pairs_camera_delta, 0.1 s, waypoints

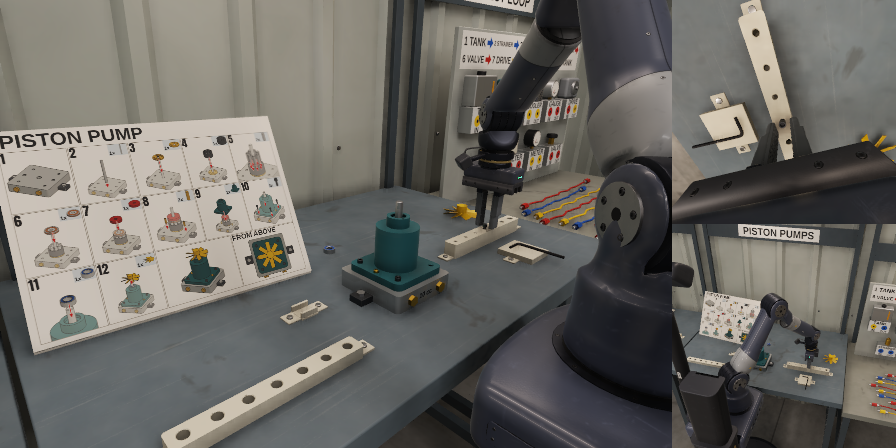R 323 -6 919, -1 94 34, -68 -25 68, 20. Base. Camera 352, 1 -94 -34

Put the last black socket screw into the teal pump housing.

position x=-1 y=+2 z=+0 rotation rx=+0.1 ry=+0.1 rz=+0.0 | base forward=+0 left=+0 turn_left=+0.0
